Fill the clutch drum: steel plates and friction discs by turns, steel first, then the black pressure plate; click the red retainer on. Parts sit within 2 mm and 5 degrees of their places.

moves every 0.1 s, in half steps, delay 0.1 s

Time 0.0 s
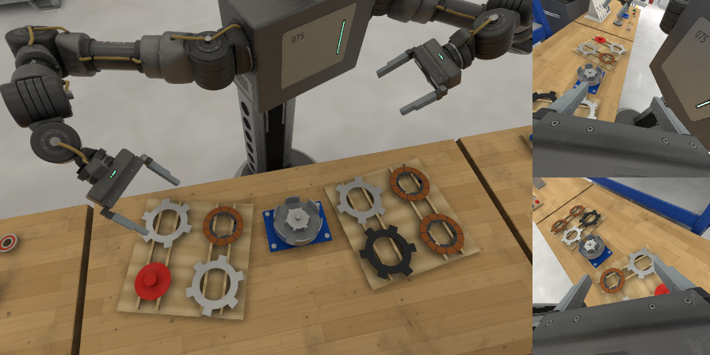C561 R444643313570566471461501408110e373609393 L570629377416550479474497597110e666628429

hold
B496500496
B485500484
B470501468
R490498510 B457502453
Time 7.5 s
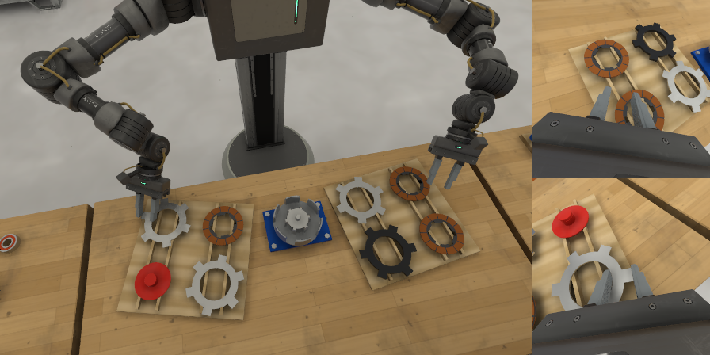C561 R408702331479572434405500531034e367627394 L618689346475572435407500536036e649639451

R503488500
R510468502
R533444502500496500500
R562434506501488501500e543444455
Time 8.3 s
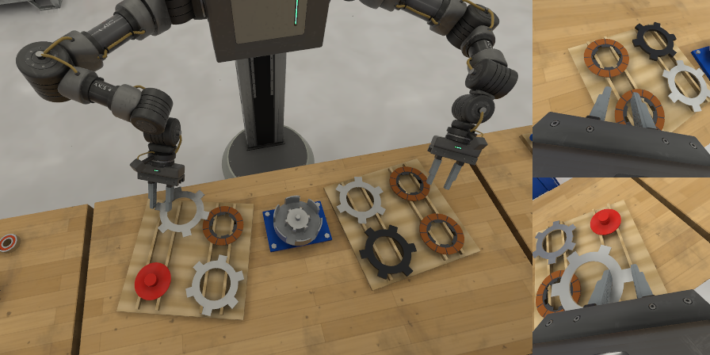C561 R426687332485573433402498519034e379614383 L618688346475572435407500536036e649640451

R610476513503480503500e617416453
R613476510500478503500e615430463
R614480511500478503500e618440472
R614484511500478503500e612458477
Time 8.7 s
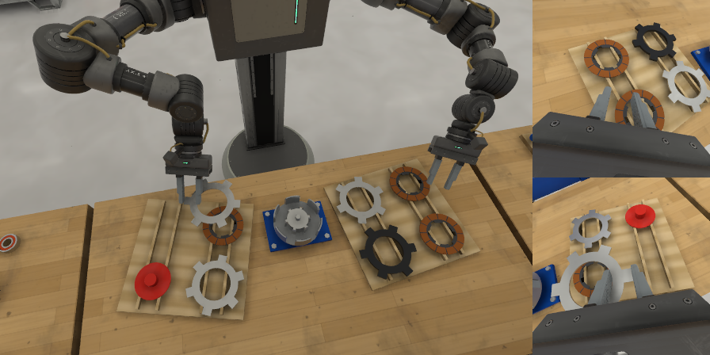C561 R448682334493573432400495505034e401597373 L618689346475572435407500536036e649640451

R614488511500478503500e603474483
R617490511499478501500e595490486
R605494510499480501500e584498491
R589496508499484501500e569500494
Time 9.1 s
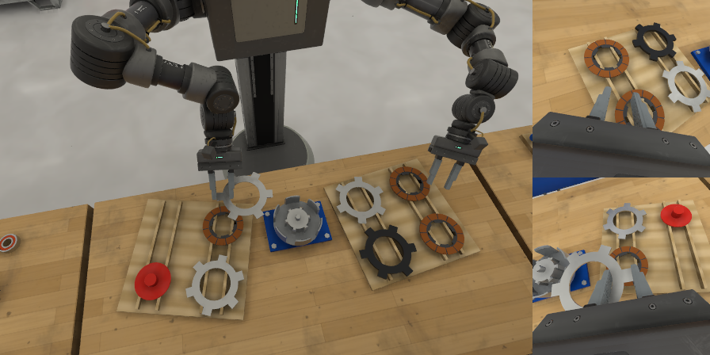C561 R471680336501572431401493490034e423591369 L618689346475572435407501536036e649640451

R565498506499488501500
R544498505
R524500505
R510500502500500497500
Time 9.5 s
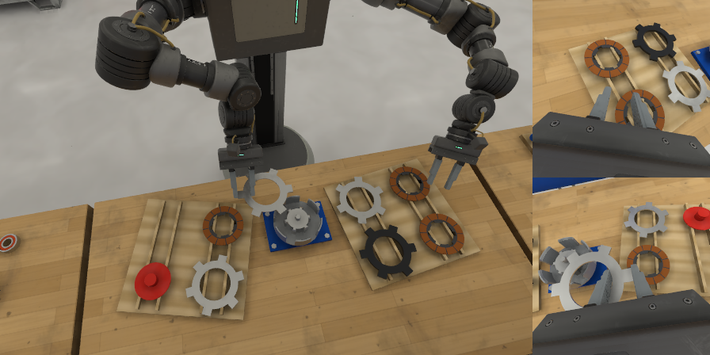C561 R483680337505572431402491484034e435591368 L618689346475572435407500536036e649639451

hold
hold
hold
R521498485 L497510508
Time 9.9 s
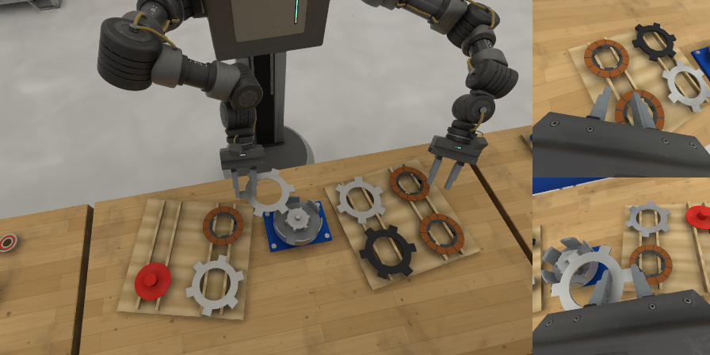C561 R484680337506572431402492484034e435592368 L617689346475572435407500536036e649640451

R547498465 L496518513
R571500447500498500500 L494526517501500501500
R580502442500496497500 L494526514
R574508444 L494524511
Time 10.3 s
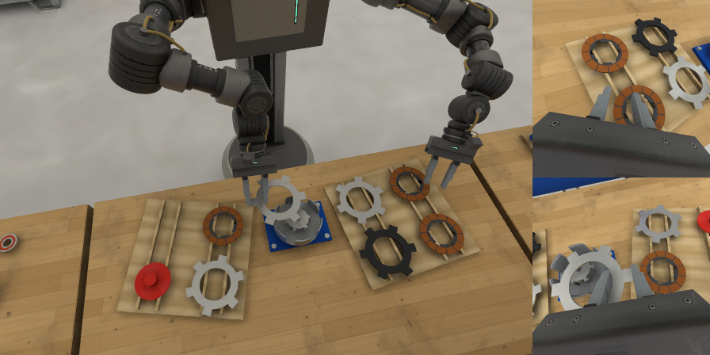C561 R493680329506572431402492483034e440594368 L617692348475572435407500536036e650641453

R560514453e544522499 L496520510
R540520469 L496516507
R521526485 L497516506
R507528496 L499520504
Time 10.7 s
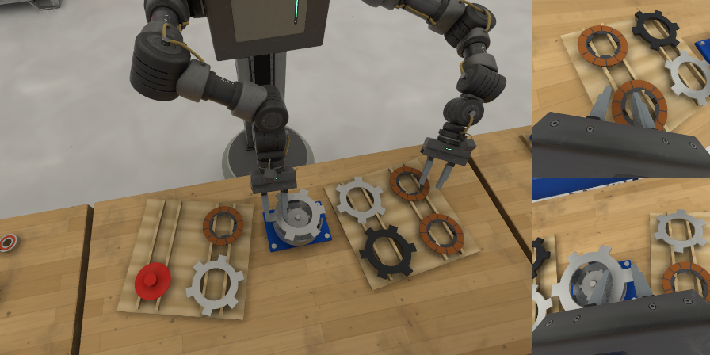C561 R504684321507572431402493482034e448598368 L616696350475572436407500536036e650642454

R501524499 L499522501
R500520500 L499520501
R499516501 L499518501
R499512501 L499512501
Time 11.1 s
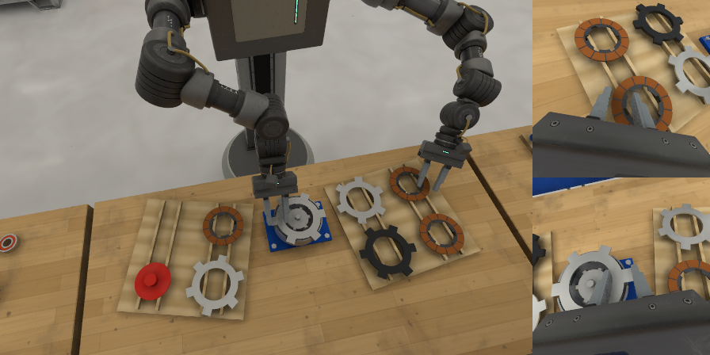C561 R505689321507572431402493482034e449602367 L616700350475572436407500536036e649644455

R499510501 L500508500
R500506500500500500500
hold
hold
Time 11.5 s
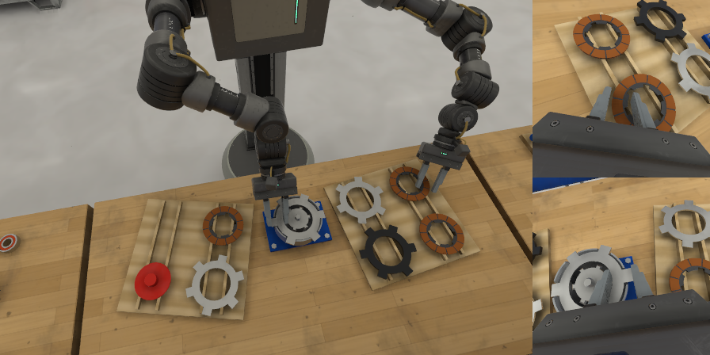C561 R504691321507572431402493482034e449604367 L616702350475572436407500536036e649645455

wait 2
R500498500500500500510 L500500500500500500464
R500498500500500500508
hold
L501500501
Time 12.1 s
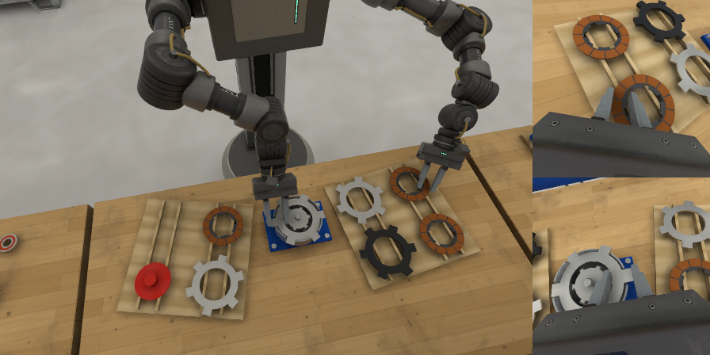C561 R504690321507572431402492482042e449604367 L616702350474572436407500536026e649645455

R499498501 L499496501
R492482494 L494478500
R479466484 L483456497
R455458468499498499500 L459436492499500499500
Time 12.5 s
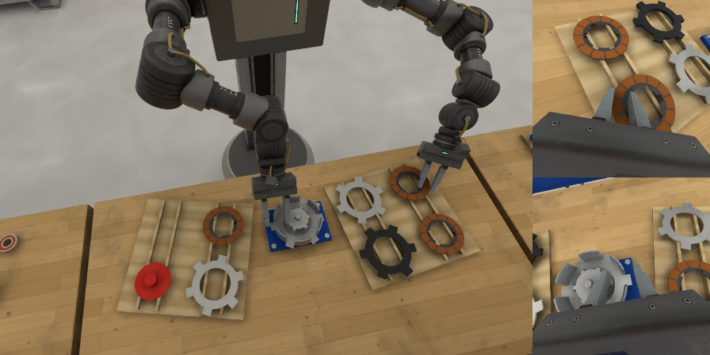C561 R504688320507572431402492482042e449603367 L615700350475572436407500536025e649645455

R435464454499496496503 L432432488499500496500
R420474441499494496500 L413438482497500494500
R417486438499494496500e405492503 L403450480497500494500
R419496437497494497500e411500506 L400462480499498496500
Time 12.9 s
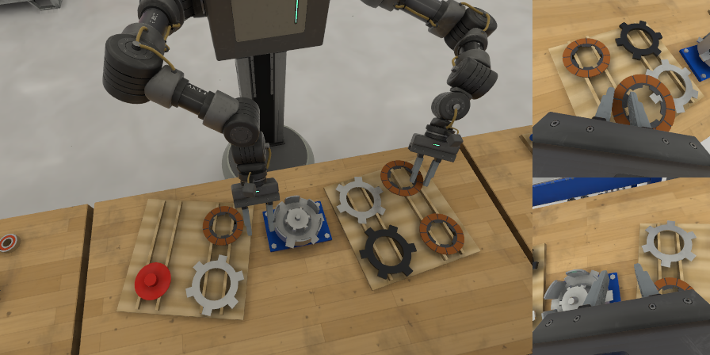C561 R491682311510571431402494479045e434599367 L602687348477572434407503536025e648642449

R420500438496494496500e415508507 L400468480499498496500
R419506440497496494500e415518510 L398474482499500496500
R419510440497496494500e416534512 L396480482499500496500
R417514438499494496500e421542513 L394482480499500496500
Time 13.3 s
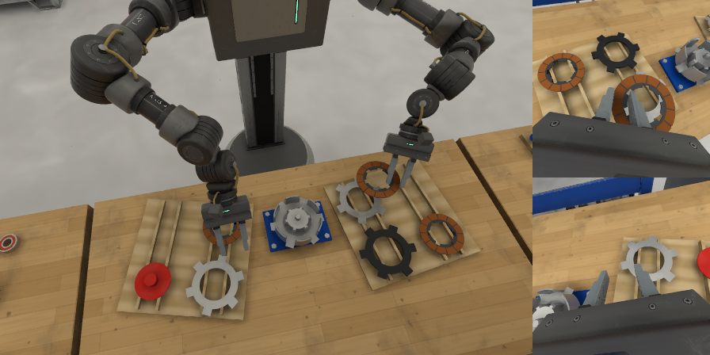C561 R475682298515570430403497476045e417600368 L582682344480572434407507535025e641642435

R419516440497494497500e433536515 L393486479497500494500
R420518441496494496500e446530514 L394490480497500494500
R424522443496494496500 L397492480e423486421
R434520450 L411494483499498496500e437474433
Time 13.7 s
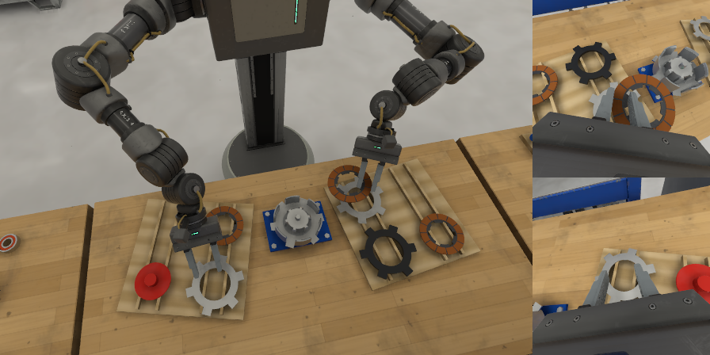C561 R460686286519568429404499473045e404607371 L561679340483572432407511535025e628641419

R447518460500496497500e479532507 L428498486e443474447
R464512474499498499500e483528505 L451500492e461482466
R478510486e487524504 L469500497e478488480
R493502493
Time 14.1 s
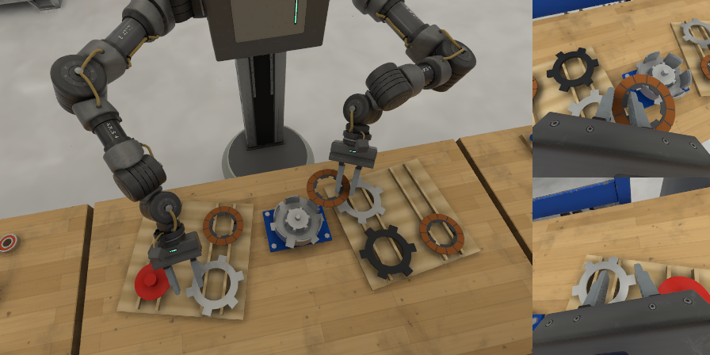C561 R450689279522567429404500470045e400613372 L548679337485572432407513534025e616637408

hold
R500498500
hold
hold
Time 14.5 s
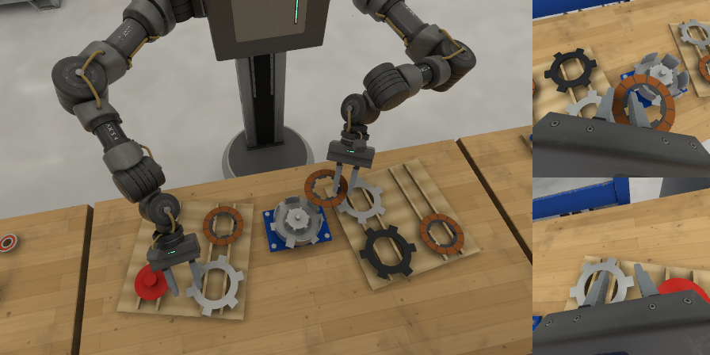C561 R449690278522567429404500471045e399615372 L547679337484572432407512534025e615636407

hold
R500512500 L479500481
R501526501 L455500460
R500538500501500499500 L433502440
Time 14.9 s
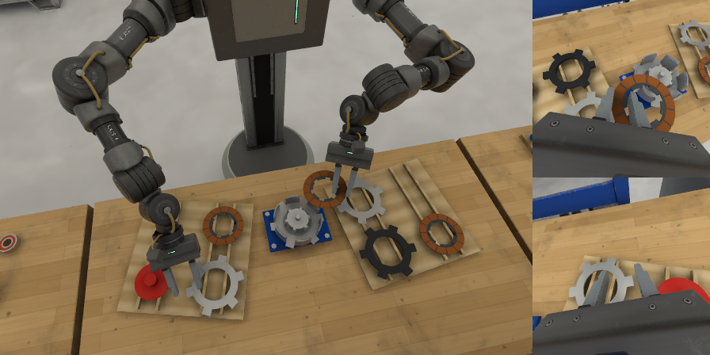C561 R449691279521567429404499471045e399615372 L545679335484572432407512534025e614636406

R499538499 L424504434
R500536500 L429510438
R501532501 L443514450
R503524503 L462520467
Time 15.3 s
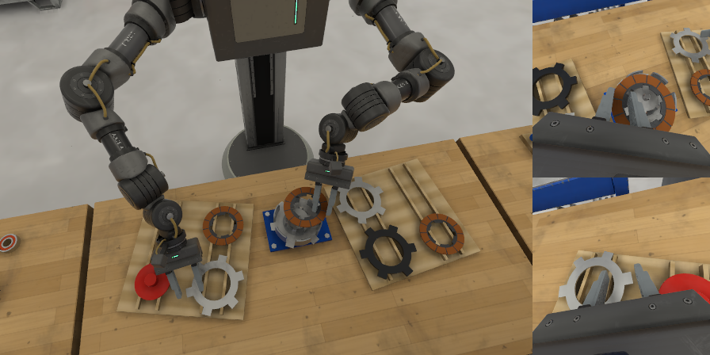C561 R449699278522568430404501471045e400620371 L531681323485572432407512534025e600636398

R501516501 L479524484
R500510500 L490528496
R500504500500500500492 L497526500
R497500500 L499522501
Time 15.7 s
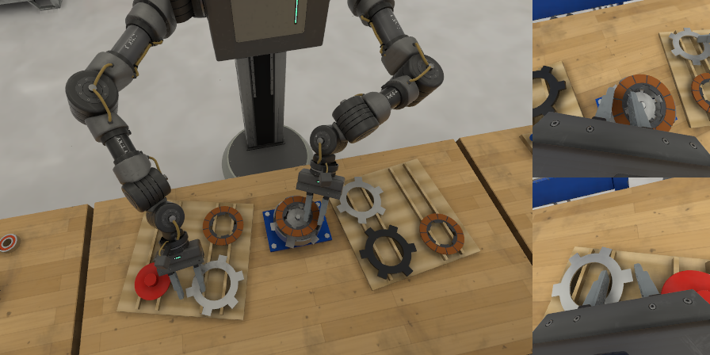C561 R449702278522567429404500471045e401622371 L527686320485572432407512534025e594638396

R493500499 L501514501
L503510500
L504506499
R499502501 L504504499
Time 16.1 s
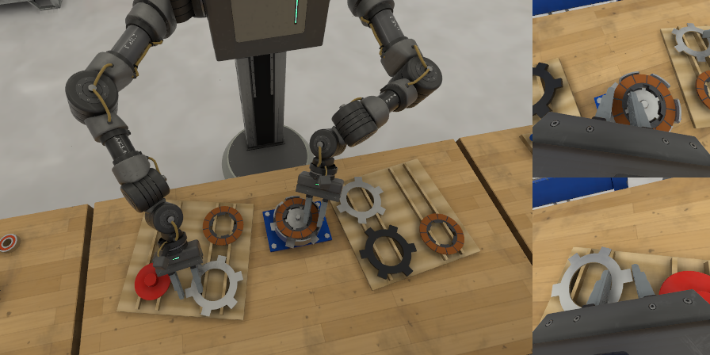C561 R448702278522567430404500471037e401623371 L527689320484572432407512534025e594641397

L503504500
hold
hold
hold
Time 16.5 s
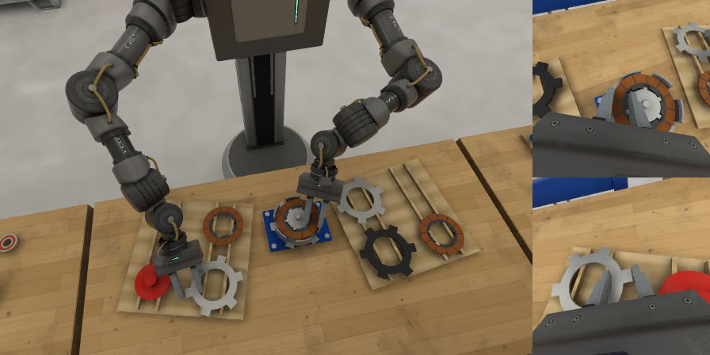C561 R448702278522567429404501471037e401623371 L528690319484572432407512534025e594641397

R500502500500500500463 L500500500499498499510
L500500500499498499508
L500500500500500500500
hold
R500500500 L503496500
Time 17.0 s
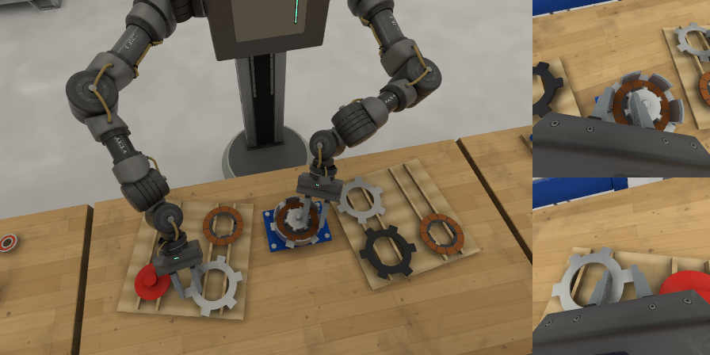C561 R448702278522567429404501471034e401623371 L528690320485571432407513534033e594641397

R500486503 L517482500
R504468507 L537464500500498500500
R514446517499502501500 L574458501501488501500
R522436531 L603462503501478504503
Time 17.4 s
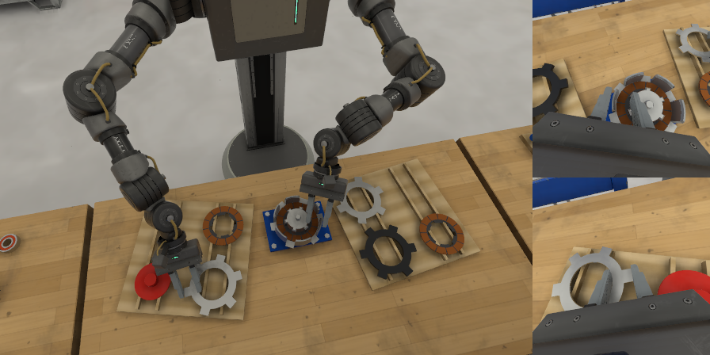C561 R448700279522567429404500471034e400621372 L531687319485572432407513534033e597639398

R529438544499504501500 L624476501501470504500
R533448551500504503500 L630486502501468504500
R539460554500504503500e503460500 L627494501500468503500
R539466557500504503500 L627498501500468503500
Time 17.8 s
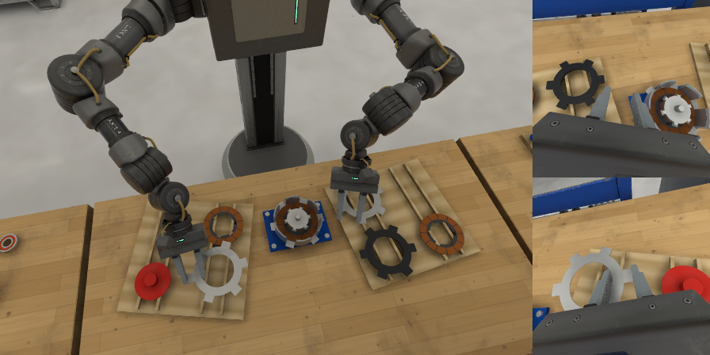C561 R453689286519567428404498473034e397613373 L553681319495572431402510517036e608636402

R542470560499504501500 L627504501500468503500
R543474564500506500500 L630506502499466504500
R543480564501506501500 L627508501496466504500
R543484564500504503500 L627510501496466504500
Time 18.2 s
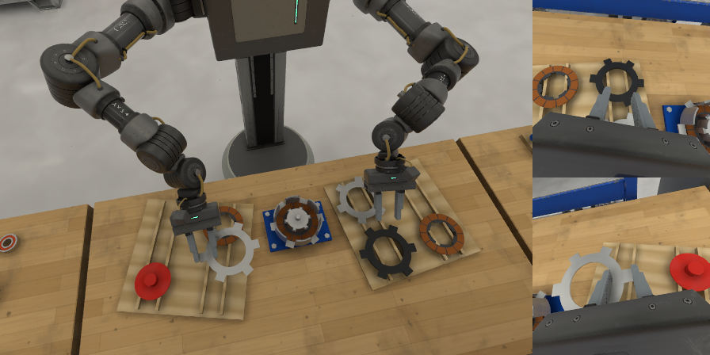C561 R461683298516567427403497476034e399607373 L578682319509572431400507495036e619636409

R543486561500504503500 L627514501496468504500
R545490563500504503500 L627514501494468503500
R543492564500504503500 L629518503493468504500
R543494564500504503500e564480485 L622520504493468504500
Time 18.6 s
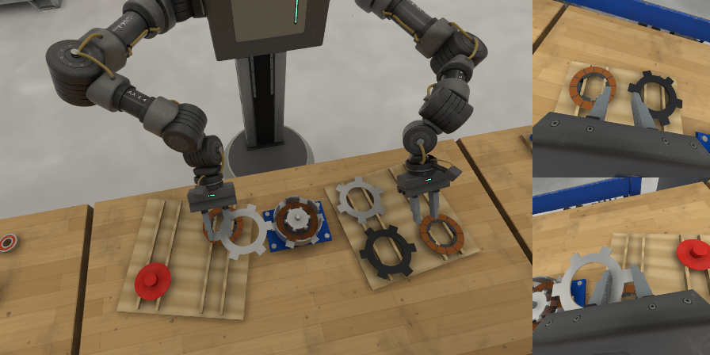C561 R469680310512567427402494479034e405604371 L603684319522570432404504473036e627637416

R538496556e562482487 L606518503491472503500
R531498546500504500500 L583516502493480501500
R519502531 L555512502497490500500
R511500520500502500500 L535508502
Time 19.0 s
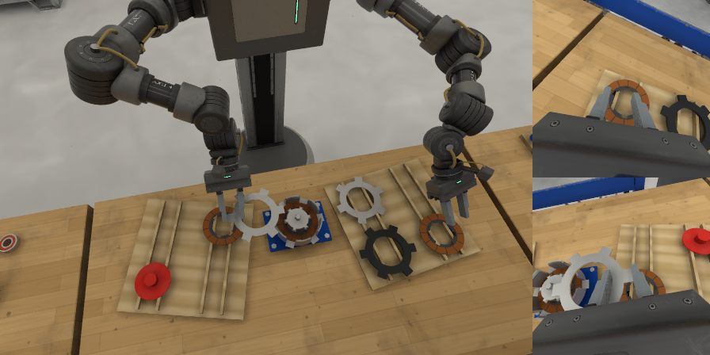C561 R477679321509567426402493481034e416601368 L624688320533568434410500455036e632639422

R506500509 L514502500
L506500500
hold
hold
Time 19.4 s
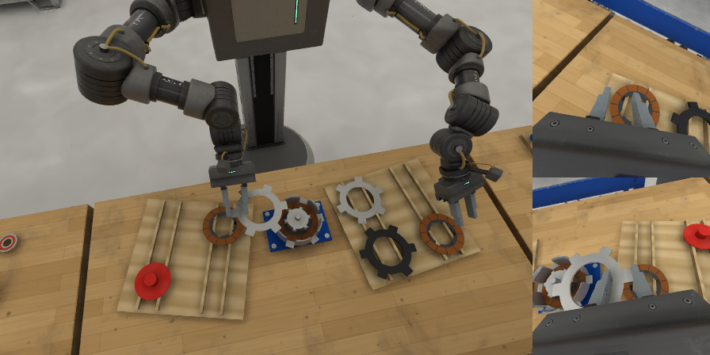C561 R478680323508567426402493482034e420600368 L629689320534568435411500454036e633639424

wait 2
R530498499 L500508500
R559500495 L500516500
R589500494 L501524501
R599504493 L504524501
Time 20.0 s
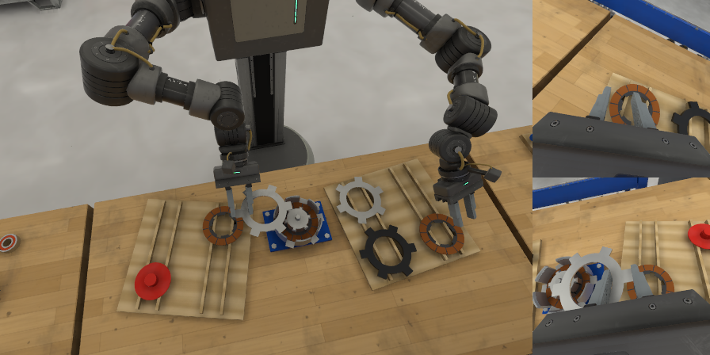C561 R483680323509567426402493482034e425600367 L629690320534567435411500454036e633639424

R593508493e589508500 L501524501
R575514494 L499520501
R550520496 L497518500
R527526499 L497518500
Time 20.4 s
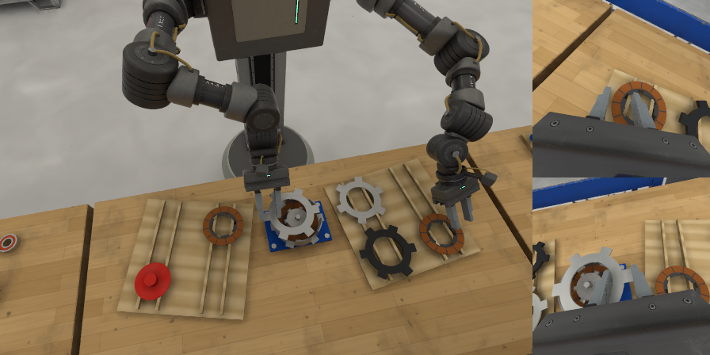C561 R501682321508567426402492482034e443603366 L630695320534568435411500454036e633641424

R508526500 L500520500
R500526500 L499520501
R499522501 L499518501
R500516500 L499516501
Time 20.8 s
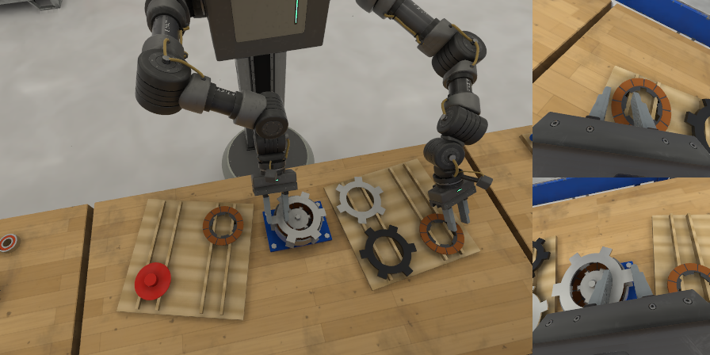C561 R505687321508567426402493482034e447607366 L630699320534568435411500454036e632643424

R500512500 L500512500
R500508500 L500506500
R500504503500500497500
hold
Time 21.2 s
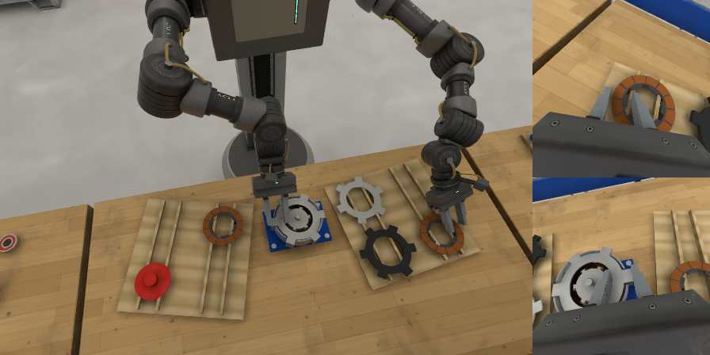C561 R505690321508567426402493482034e447609366 L629702320534568435411500454036e632644424

L500500500500498500500
R500498500
hold
R500500500500500500510 L501500501500500500463
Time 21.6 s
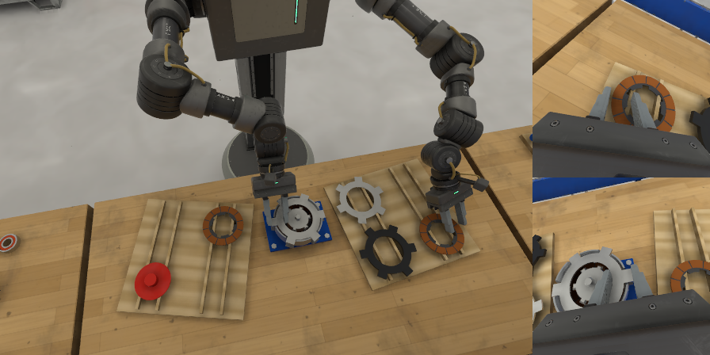C561 R505690321509567427402493482034e446609366 L629702320534567435412500453036e632645424

R500500500500500500508
hold
hold
R497492500 L496488501
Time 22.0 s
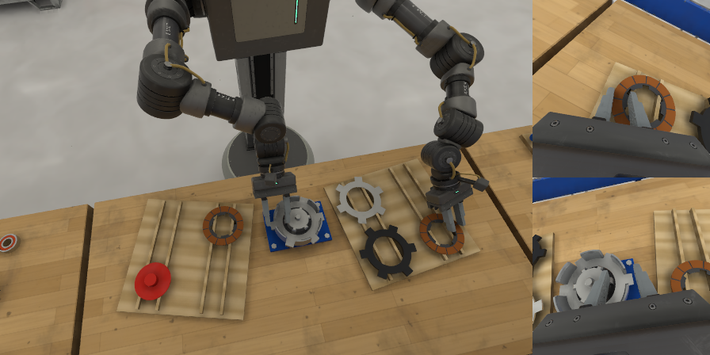C561 R505690321509567427402493482042e446609366 L629702320534567435412500453025e632645424

R492478500 L489466503
R479464498500496500500 L466444505500508500500
R460460497503486500500 L435430511501520499500
R442464495506478500494 L406434516504530496500
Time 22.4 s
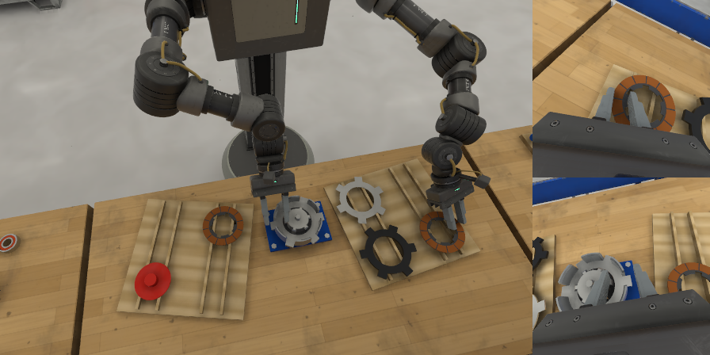C561 R503687321510567427402493481042e444607366 L627697320534568434411500455025e632643424

R432476494507476499500 L392444516506536494500
R429488491506476497500e374488514 L384458516504538496500
R429498491504474499500 L382466517504538496500
R431502492504474499500 L381474518503538497500e485484479
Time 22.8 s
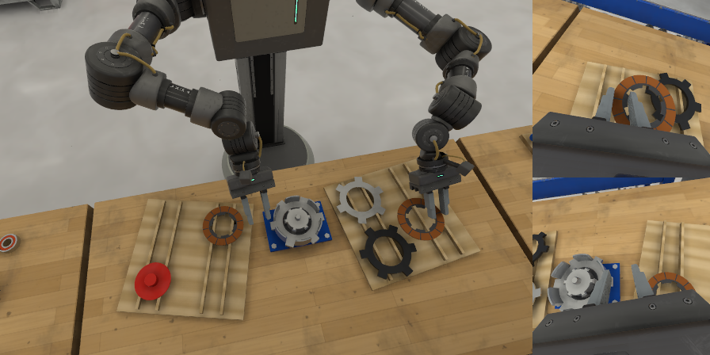C561 R491682319521570432406495466036e422602367 L608685323520569430403504476025e632638423

R429506494504474499500 L380478520501538496500
R428512492504474499500 L377482520500538494500
R428516492504474499500 L377484520500538494500
R431518492503474497500 L380488520499536496500
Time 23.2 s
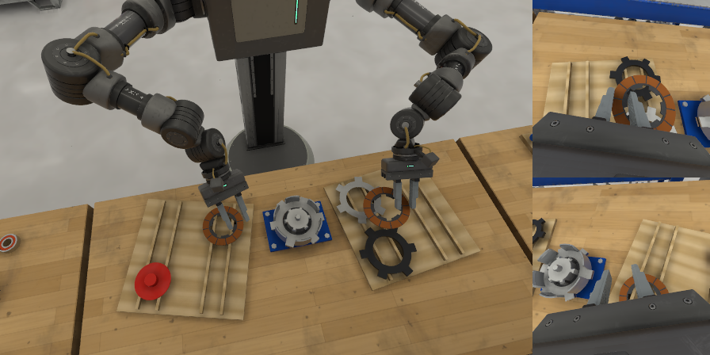C561 R477683318532572438413496450036e399605373 L584681327505569428400508501025e629636418

R432520494503474497500 L380492520496536496500
R439522495501476496500 L388494520496534496500
R449520497501480496500e454514528 L406496516496530496500
R462518498501486499500 L431498512496520499500
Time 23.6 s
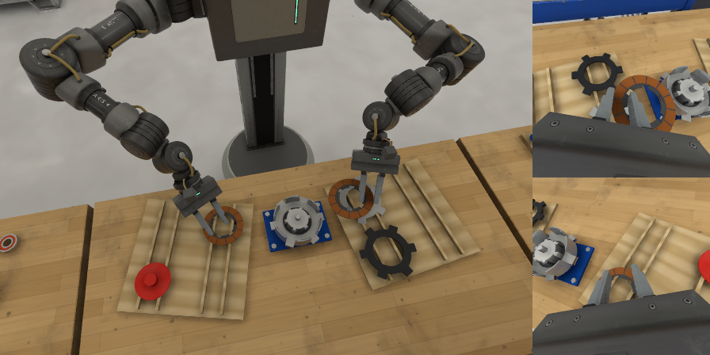C561 R464687316544572446423499436036e383610381 L561679331490568427404512525025e623637413

R477512497 L455500508
R489508500 L477500505
L491500503
hold
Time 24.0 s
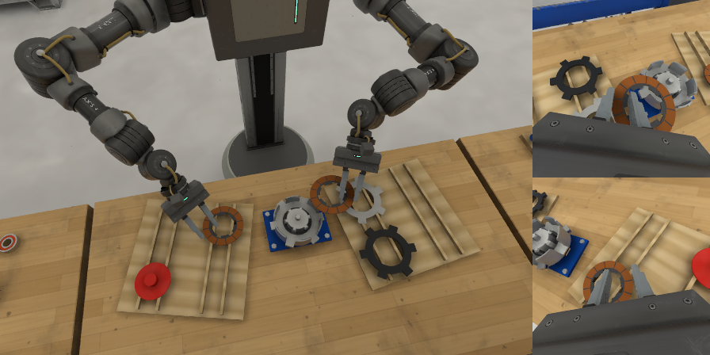C561 R459689316547572449427500432036e379611383 L551679333484566427407513533025e619638410

R500500500
hold
L497500497
L478500486
L449498471501502501500
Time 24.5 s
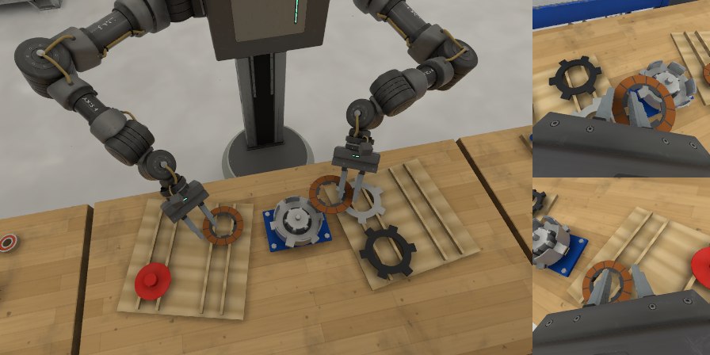C561 R458690316547572449427500432036e379611383 L550679333484566427406513533025e619638410

L426500458
L416502451
L419510454
L433514462500500500500
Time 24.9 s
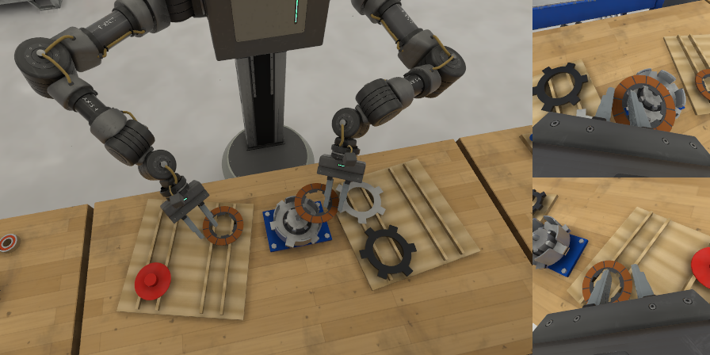C561 R458690316547572449427500432036e379611383 L538680325483567428407513534025e607638402

L455522477
L475526488
L490528496
L497524500
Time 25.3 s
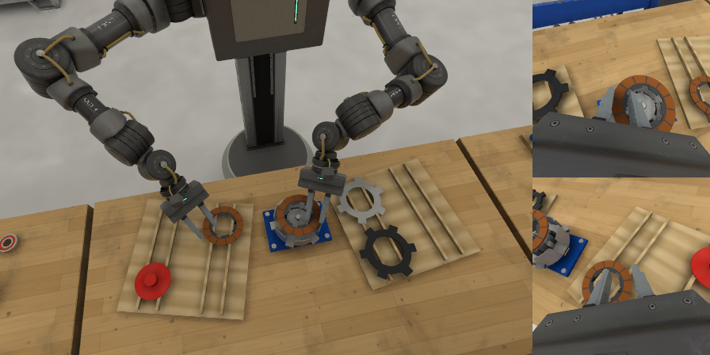C561 R458690316547572449427500432036e379611383 L528684320483567428407513534025e597640398

L501520501
L501516501
L503508500
L504506499
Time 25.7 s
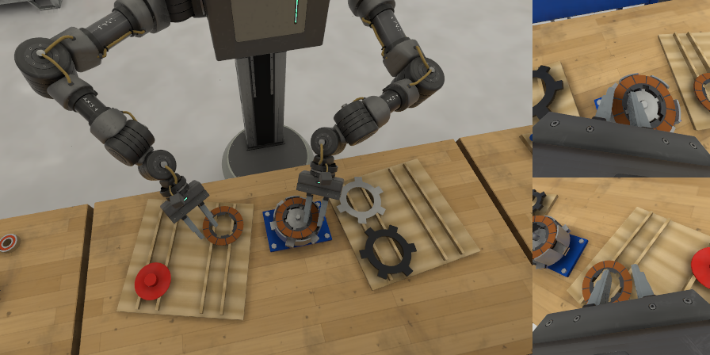C561 R458690316547572449427500432036e379611383 L527688320483567428407513534025e597643399

L504504499
L503504500
L501502501
hold
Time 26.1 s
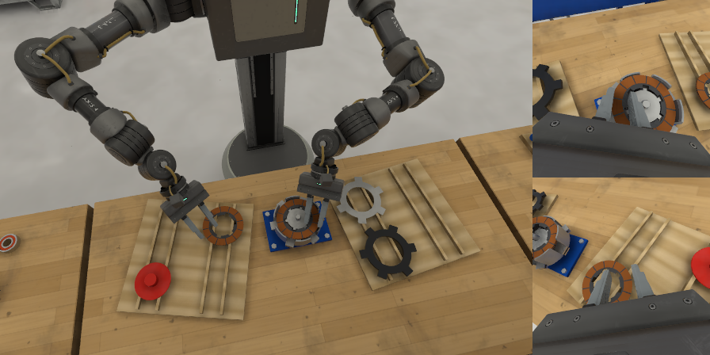C561 R458690316547572449427500432036e379611383 L528689319483567428407512534025e597643399

hold
hold
L500498500500500500510
L500498500500500500508
hold
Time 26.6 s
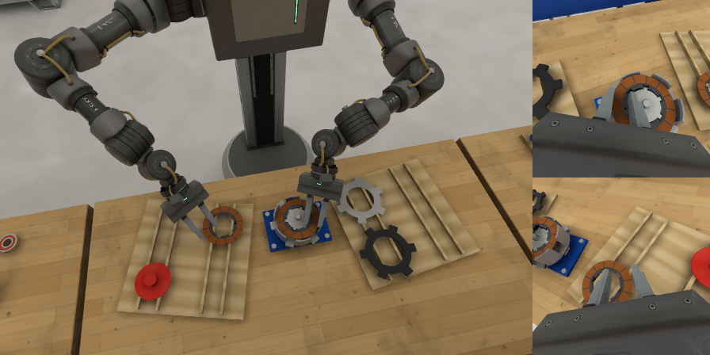C561 R458690316547572449427500432036e379611383 L528690320483567428407513534025e597643399

hold
L501498501
L511480506500498500500
L524462513500494500500
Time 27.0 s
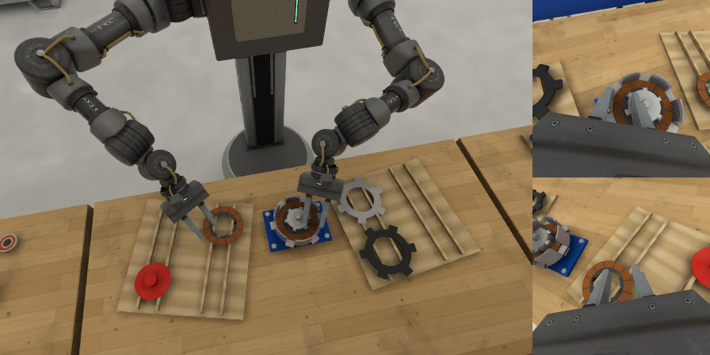C561 R458690316547572449427500432036e379611383 L528689320483567428407513534033e597643399

L548456526503482503500
L569464539508470506512
L586478545510462507500e527466505
L590490546507460507500e531442503
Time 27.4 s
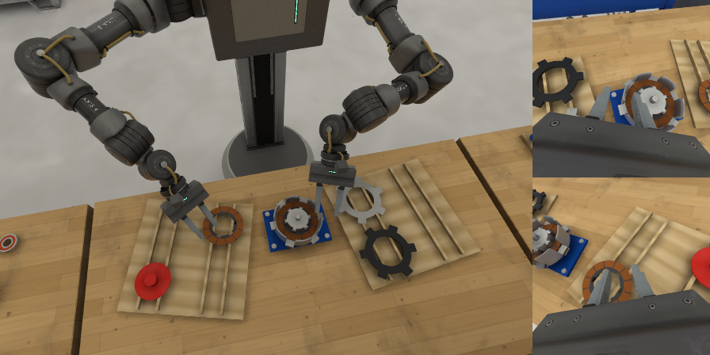C561 R458690316547572449427500432036e379611383 L538682325491569428403509521044e601640400

L591500548506458506500e533428502
L590506549506458506500e525424503
L590512549504458504500e520424503
L591518551503458506500e520426506
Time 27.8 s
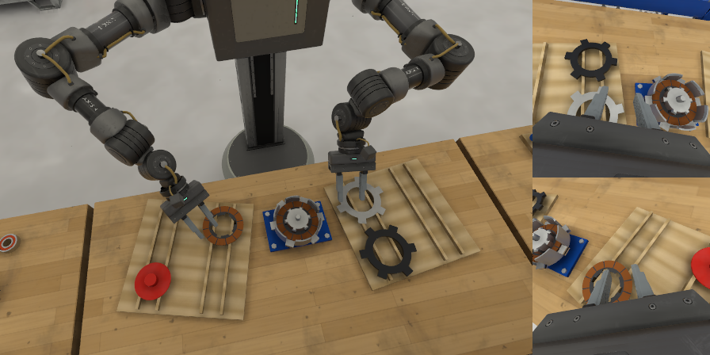C561 R458690316547572449427500432036e379611383 L555682334507571430400504494045e608628401

L593522549501458504500e513428504
L589526548501458504500e504438504
L576524540500464503500e497448500
L560522533500470503500e496468499
